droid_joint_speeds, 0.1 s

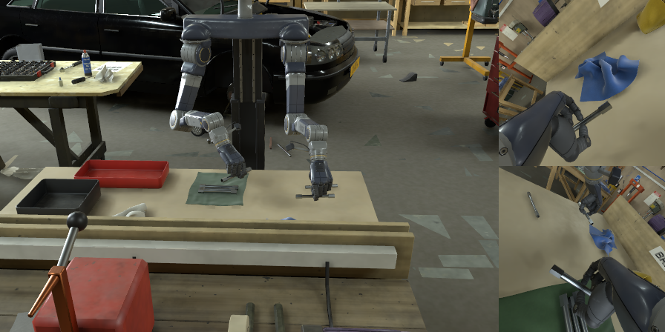R joints 35 19 -67 95 25 -66 -11, 450 -16 883, 0 0 -100, 71 71 0, 5, tips 17 33 106, 19 60 107, 6 44 63, -10 42 56, -22 42 51. L joints 7 28 6 72 2 -63 -8, 605 282 881, 0 0 -100, -100 -9 0, 3, tips 18 -33 106, 18 -58 108, 6 -45 63, -10 -43 56, -22 -42 51. Torso joints 673. Base. Camera 2168 138 1744, -90 -5 -43, -5 100 -1

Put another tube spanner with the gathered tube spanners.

[0.10, -0.28, 0.08, 0.14, -0.52, -0.02, 0.45, 1.00, 0.000, 0.000, 0.000, 0.000, 0.000, 0.000, 0.000, 0.000, 0.000, 0.000, 0.000, 0.000, 0.000, 0.000, 0.000, 0.00, 0.00, 0.00, 0.00, 0.00, 0.00, 0.00, 1.00, 0.000, 0.000, 0.000, 0.000, 0.000, 0.000, 0.000, 0.000, 0.000, 0.000, 0.000, 0.000, 0.000, 0.000, 0.000, 0.000, 0.000, 0.000, 0.00]
